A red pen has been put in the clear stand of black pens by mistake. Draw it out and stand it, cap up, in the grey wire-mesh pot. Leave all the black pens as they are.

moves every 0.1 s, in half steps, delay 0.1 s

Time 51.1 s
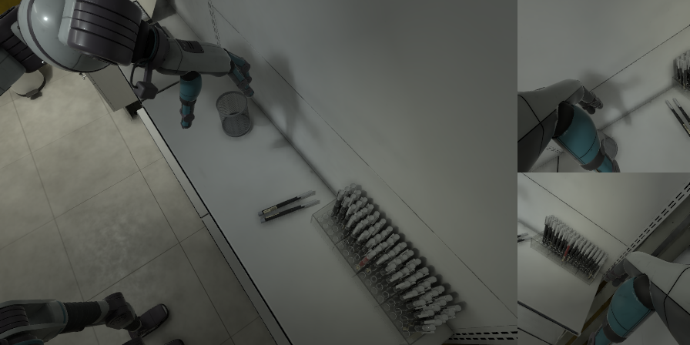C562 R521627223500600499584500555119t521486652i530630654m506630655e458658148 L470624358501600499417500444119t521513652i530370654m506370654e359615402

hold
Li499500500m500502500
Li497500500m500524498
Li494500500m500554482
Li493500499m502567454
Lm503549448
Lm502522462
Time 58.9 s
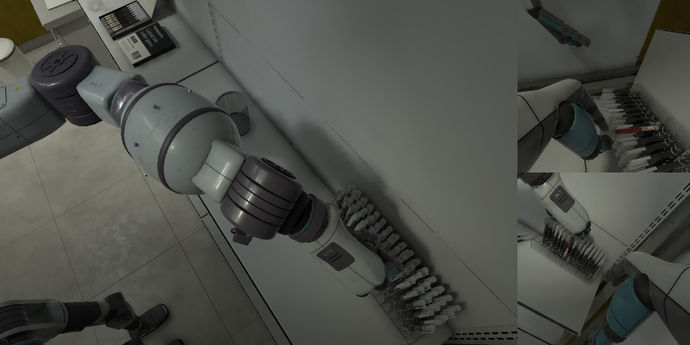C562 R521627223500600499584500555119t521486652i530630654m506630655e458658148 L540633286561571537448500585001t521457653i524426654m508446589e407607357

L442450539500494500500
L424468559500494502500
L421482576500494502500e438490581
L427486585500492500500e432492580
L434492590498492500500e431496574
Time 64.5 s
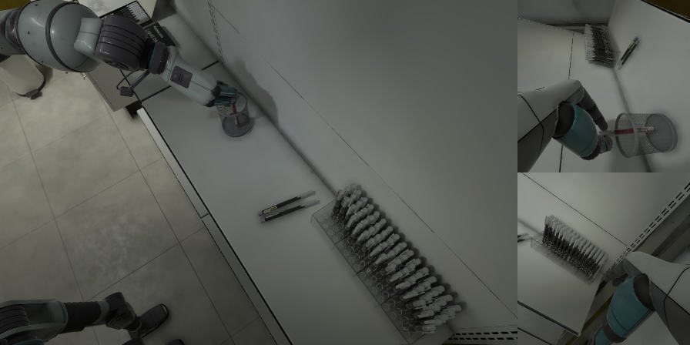C562 R521627223500600499584500555119t521486652i530630654m506630655e458658148 L471646386551571548427506569003t521458653i524425655m508445588e319620413

Lt500503500i500499500m500500502
L498496498t500503500i500497500m500500503
L493488493t500506500i499493500
L485474487t500509500i498490500m500500502
L480460481m500500502
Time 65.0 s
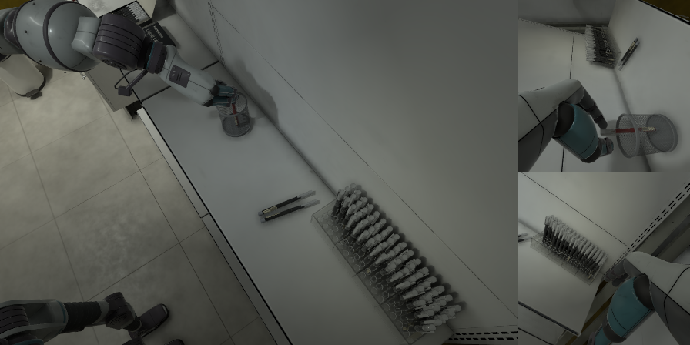C562 R521627223500600499584500555119t521486652i530630654m506630655e458658148 L470644385551571548427506568011t521464653i524420655m508445591e319619413

L475446476i499496500
L470436471
L470436471500500500500
L475444476e490470502
L481458483
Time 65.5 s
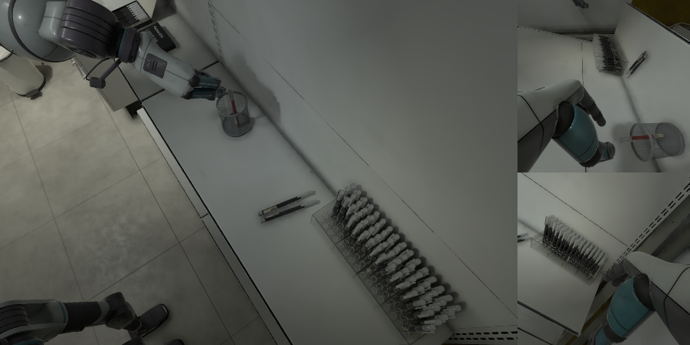C562 R521627223500600499584500555119t521486652i530630654m506630655e458658148 L463630378551571548428506569020t521470653i522414655m508445593e316614414

L488470488
L493482493
hold
hold
L500500500
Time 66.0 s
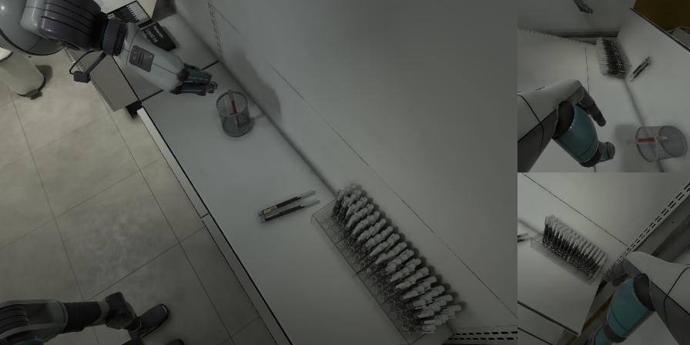C562 R521627223500600499584500555119t521486652i530630654m506630655e458658148 L460624376551571548427506569020t521470653i522414655m508445593e315610414

hold
hold
hold
hold
hold
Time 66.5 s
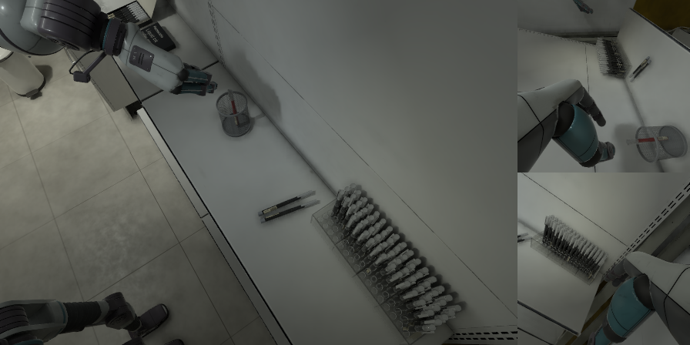C562 R521627223500600499584500555119t521486652i530630654m506630655e458658148 L460624376551571548427506569020t521470653i522414655m508445593e315610414

hold
hold
hold
hold
hold
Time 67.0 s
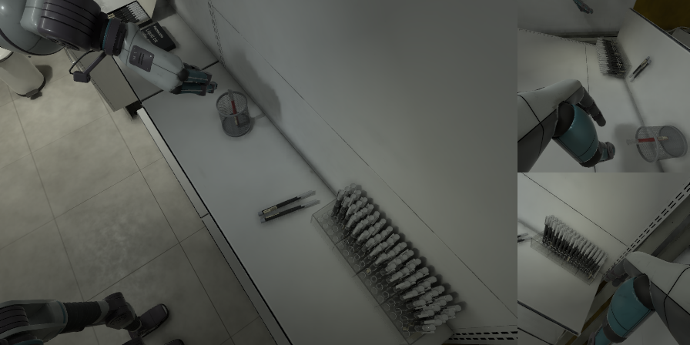C562 R521627223500600499584500555119t521486652i530630654m506630655e458658148 L460624376551571548427506569020t521470653i522414655m508445593e315610414

done
